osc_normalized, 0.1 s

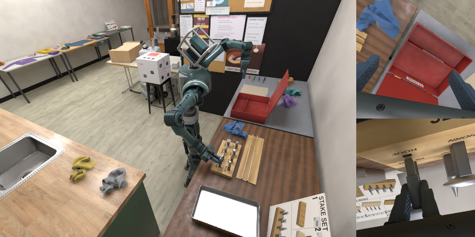R 229 -503 89, 85 -31 -42, 34 94 0, 16. L 402 107 428, 0 0 -100, 0 100 0, 110. Base. Camera 121 -1238 1005, -16 78 -61, 99 14 -7

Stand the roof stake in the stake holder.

[0.000, -0.002, -0.010, 0.001, 0.000, 0.014, 1.00, 0.000, 0.000, 0.000, 0.000, 0.000, 0.000, -1.00, 0.000, 0.000, 0.000]
